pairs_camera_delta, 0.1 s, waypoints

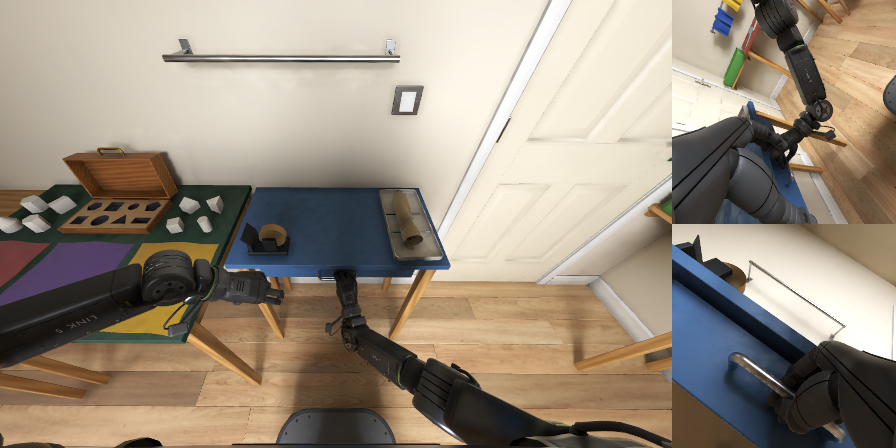R 5 166 754, -21 -48 85, -8 -86 -51, 0, tips 11 37 101, 18 36 103, 3 27 96, -9 37 46, -18 35 43. L -174 174 516, 0 44 90, -100 1 -1, 70, tips 12 2 105, 19 -80 106, 5 -81 106, -8 -34 55, -18 -33 50. Base. Head 0 46. Camera 1385, 0 -69 -72

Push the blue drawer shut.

R: position x=+0 y=-15 z=+12 rotation rx=-0.3 ry=-0.9 rz=+0.0 thumb thumb_x=+7 thumb_y=+33 thumb_z=-23 index index_x=-5 index_y=-14 index_z=-9 middle middle_x=+0 middle_y=-3 middle_z=-2 ring ring_x=+0 ring_y=-1 ring_z=+1 little little_x=+1 little_y=-1 little_z=+0 | L: position x=+0 y=+0 z=+0 rotation rx=-0.1 ry=+0.0 rz=+0.0 thumb thumb_x=+0 thumb_y=+0 thumb_z=+0 index index_x=+0 index_y=+0 index_z=+0 middle middle_x=+0 middle_y=+0 middle_z=+0 ring ring_x=+0 ring_y=+0 ring_z=+0 little little_x=+0 little_y=+0 little_z=+0 | base forward=+0 left=+0 turn_left=+0.0 | head pan=+0.0 tilt=+0.5
